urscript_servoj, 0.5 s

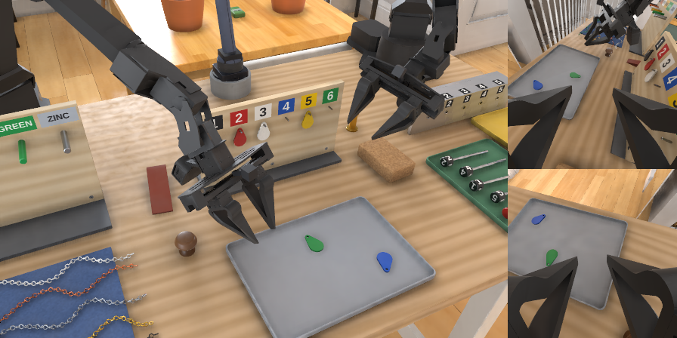R joints 37 21 99 159 -23 29, 519 -163 84, 59 27 -77, 41 -91 0, 35. L joints 35 17 102 74 35 93, 433 66 145, 20 -82 -53, -94 -31 12, 49. Camera 906 -350 558, -70 32 -64, 41 91 1
servoj([0.6398, 0.3635, 1.7196, 2.7773, -0.3943, 0.5103]) # right
rq_move(120) # right
servoj([0.6194, 0.2962, 1.7744, 1.2860, 0.6128, 1.6226]) # left
rq_move(66) # left

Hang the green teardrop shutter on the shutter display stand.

servoj([0.5994, 0.3072, 1.7694, 2.8494, -0.3885, 0.4219]) # right
servoj([0.7042, 0.6801, 1.2099, 0.8156, 0.6720, 2.0800]) # left
rq_move(64) # left
